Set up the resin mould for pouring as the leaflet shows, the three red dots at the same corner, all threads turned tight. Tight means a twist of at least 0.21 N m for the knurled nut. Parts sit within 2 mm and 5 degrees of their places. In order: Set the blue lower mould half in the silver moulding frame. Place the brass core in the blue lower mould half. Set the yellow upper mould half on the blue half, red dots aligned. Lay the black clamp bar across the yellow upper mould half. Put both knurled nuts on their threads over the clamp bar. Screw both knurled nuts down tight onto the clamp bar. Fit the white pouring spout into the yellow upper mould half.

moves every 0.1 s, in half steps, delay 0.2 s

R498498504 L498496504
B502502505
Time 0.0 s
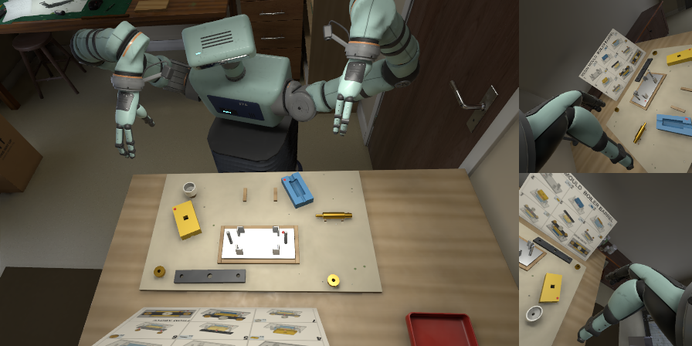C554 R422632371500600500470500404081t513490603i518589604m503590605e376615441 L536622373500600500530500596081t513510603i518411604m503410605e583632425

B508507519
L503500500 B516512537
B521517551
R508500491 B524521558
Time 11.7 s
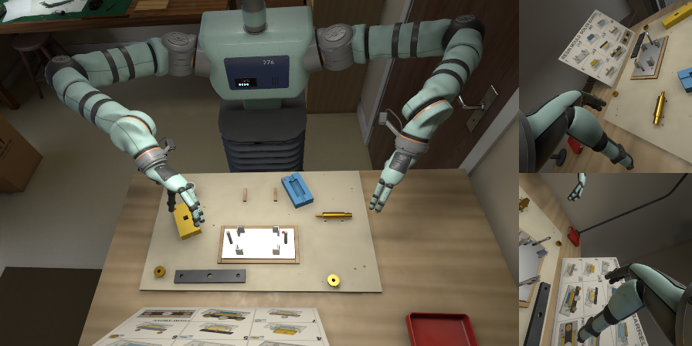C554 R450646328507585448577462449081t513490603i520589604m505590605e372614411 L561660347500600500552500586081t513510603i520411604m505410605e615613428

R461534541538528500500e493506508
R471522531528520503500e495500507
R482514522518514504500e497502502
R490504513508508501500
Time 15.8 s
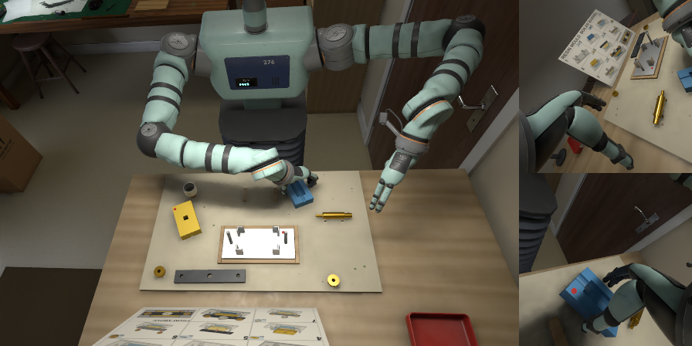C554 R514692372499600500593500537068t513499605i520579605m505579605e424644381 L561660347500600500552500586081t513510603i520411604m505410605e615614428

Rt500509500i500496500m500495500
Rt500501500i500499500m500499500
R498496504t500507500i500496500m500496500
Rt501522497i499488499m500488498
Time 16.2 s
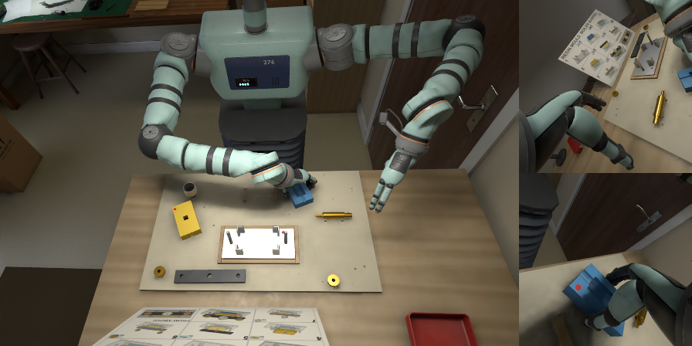C554 R514695372499600500593501536055t513506605i520574605m505574605e424646382 L561660347500600500552500586081t513510603i520411604m505410605e615613428

Rt503537491i499480498m500481496
Rt503540488i499479497m500480495
Rt503541487i498477496m499477494
Ri498476496
hold
Rt504541486
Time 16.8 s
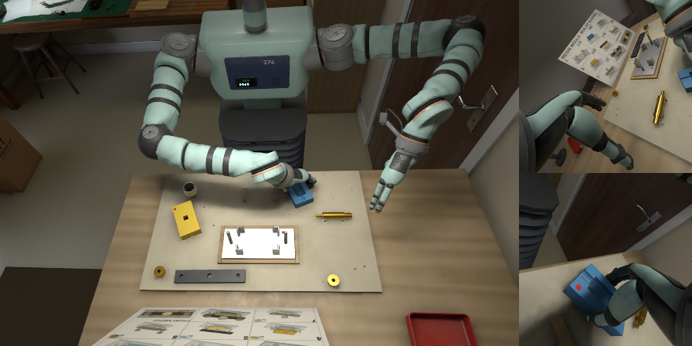C554 R514695372500600500593500537050t513509605i520571605m506572605e424646382 L561660347500600500552500586081t513510603i520411604m505410605e615613428

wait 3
R497496502
hold
R497496502
hold
hold
R497480502
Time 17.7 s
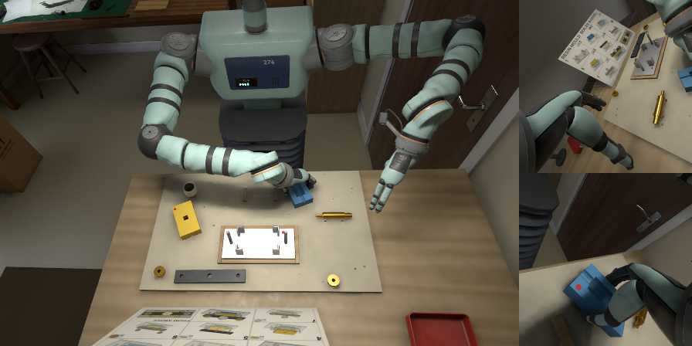C554 R514694372500600500593500537050t513509605i520571605m505571605e424646382 L561660347500600500552500586081t513510603i520411604m505410605e615613428

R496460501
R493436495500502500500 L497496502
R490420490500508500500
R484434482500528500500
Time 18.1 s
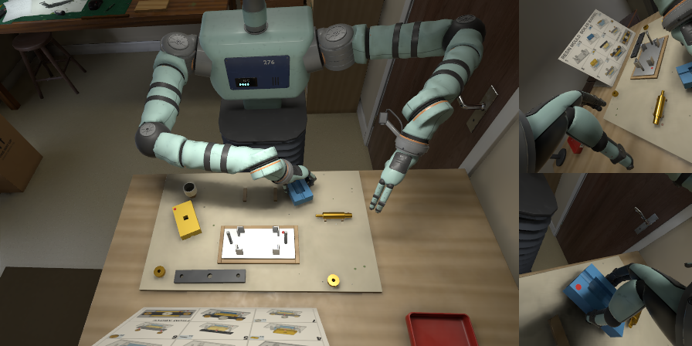C554 R514689372500600500593500536050t513509605i520571605m505571605e423643381 L561660347500600500552500586081t513510603i520411604m505410605e615613428

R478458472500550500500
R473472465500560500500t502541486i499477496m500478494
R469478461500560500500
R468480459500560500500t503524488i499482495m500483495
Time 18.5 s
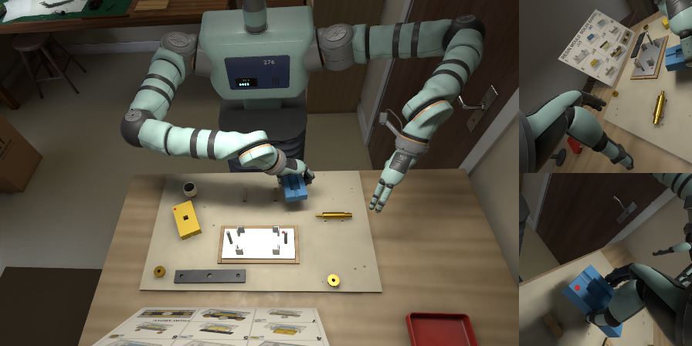C554 R510677367499600500600501510039t514515604i519567605m505567605e418633381 L561660347500600500552500586081t513510603i520411604m505410605e615614428

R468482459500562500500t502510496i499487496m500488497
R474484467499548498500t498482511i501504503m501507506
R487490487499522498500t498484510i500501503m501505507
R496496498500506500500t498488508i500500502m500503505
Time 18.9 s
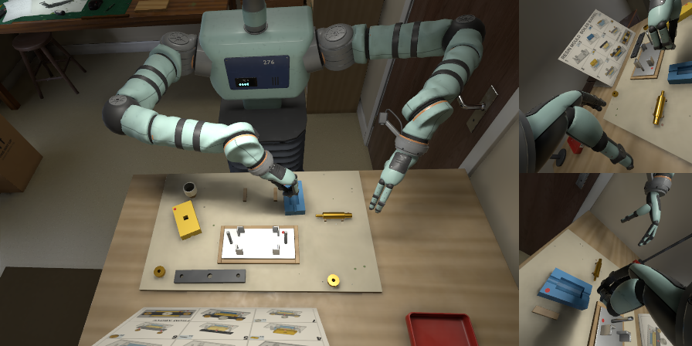C554 R503673357500600500593501464000t515545596i520549603m505543599e411624383 L561660347500600500552500586081t513510603i520411604m505410605e615614428

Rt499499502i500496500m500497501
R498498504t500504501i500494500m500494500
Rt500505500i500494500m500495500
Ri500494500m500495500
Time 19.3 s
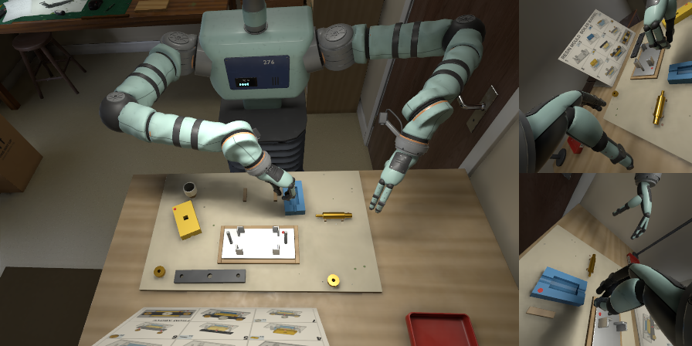C554 R503673356500600500591500459003t513533605i520549605m506548605e410622384 L561660347500600500552500586081t513510603i520411604m505410605e615614428

Rt500495500i500502500m500504500
R498494501t500489499i500509499m500510499
Rt500484499i500515499m500516499
Rt500482500i500518500m500518500
